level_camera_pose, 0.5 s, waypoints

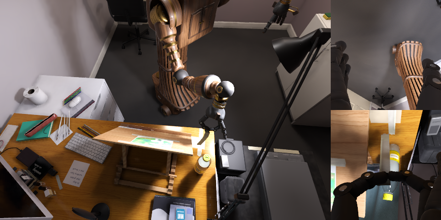R 195 807 366, -24 85 -47, 97 18 -18, 0, tips 0 -6 127, 23 88 140, 0 10 129, -23 88 140. L 668 668 1034, 0 100 0, -78 0 -63, 126, tips 0 76 145, 23 -74 147, 0 -74 147, -23 -74 147. Camera 1752, -3 85 52, 100 3 0
R549702342476585453597518482000t500500500i500500500m500500500r500500500 L667667508500600500422500437126t500500500i500500500m500500500r500500500

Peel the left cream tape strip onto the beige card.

R545711330476585453597517482000i500499500m500498499
